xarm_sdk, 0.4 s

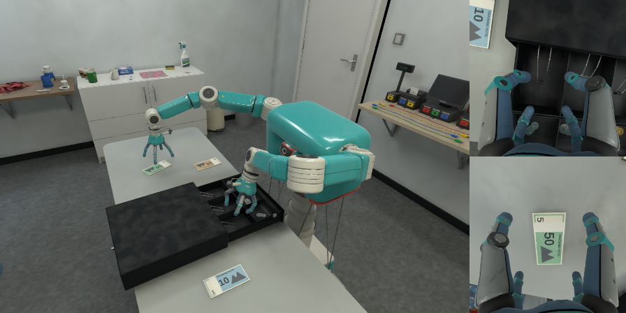R 600 -479 71, 1 1 -100, 40 91 1, 126, tips 0 -73 123, 73 0 123, 0 73 123, -73 0 123. L 416 86 104, 37 4 -93, 78 -55 29, 72, tips 0 43 123, 43 0 123, 0 -43 123, -43 0 123. Base. Camera 780 798 824, -37 -77 -52, -90 43 2
right.set_servo_cartesian([600.2, -479.2, 71.1, 179.3, 0.2, 156.1])
right.set_gripper_position(850)
right.move_thumb(0.0, -73.2, 122.8)
right.move_index(72.9, 0.0, 123.2)
right.move_middle(0.0, 73.0, 122.9)
right.move_ring(-72.9, 0.0, 123.3)
left.set_servo_cartesian([415.9, 85.6, 104.1, 162.6, -13.4, 59.1])
left.set_gripper_position(485)
left.move_thumb(0.0, 42.6, 123.3)
left.move_index(42.8, 0.0, 123.0)
left.move_middle(0.0, -42.7, 123.1)
left.move_ring(-42.8, 0.0, 123.4)
base.move(0.0, 0.0, 0.0)

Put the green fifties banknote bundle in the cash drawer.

right.set_servo_cartesian([600.2, -479.4, 70.8, 179.3, 0.2, 156.1])
right.move_thumb(0.0, -73.1, 122.9)
right.move_index(72.9, 0.0, 123.1)
right.move_middle(0.0, 73.3, 122.8)
right.move_ring(-73.1, 0.0, 123.0)
left.set_servo_cartesian([433.4, 101.8, 98.3, 162.7, -17.3, 50.9])
left.set_gripper_position(487)
left.move_index(42.9, 0.0, 122.9)
left.move_middle(0.0, -43.2, 122.9)
left.move_ring(-42.7, 0.0, 123.9)
